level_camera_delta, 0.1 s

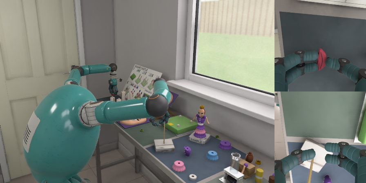R 117 578 1224, 1 100 -1, 81 0 59, 16, tips 0 -17 130, 12 16 131, -12 16 131. L -207 631 1947, -1 100 0, 53 0 -85, 12, tips 0 18 130, 12 -12 131, -12 -12 131. Base. Camera 675, 0 30 95, 100 1 0

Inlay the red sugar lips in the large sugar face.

R500500500500500500501t500500500i500500500m500501500 L510457457499517500488t500497498i500503498m500504498
